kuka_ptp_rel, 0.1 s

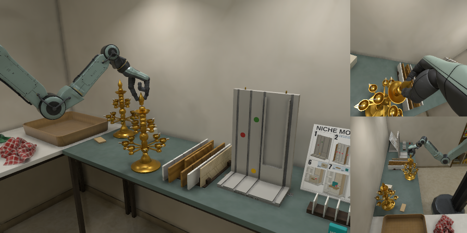R joints 17 30 102 -9 -93 14, 700 -204 1184, 6 1 -100, 83 -56 5, 11, tips 20 36 148, 22 77 151, 8 54 76, -14 51 67. Torso joints 827. Base. Camera -273 -1150 1484, 76 58 -29, 60 -80 -3

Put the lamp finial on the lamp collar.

PTP_REL {A1 -0.05, A2 -0.13, A3 -0.13, A4 -0.04, A5 0.26, A6 0.08}
GRIP(0.0)
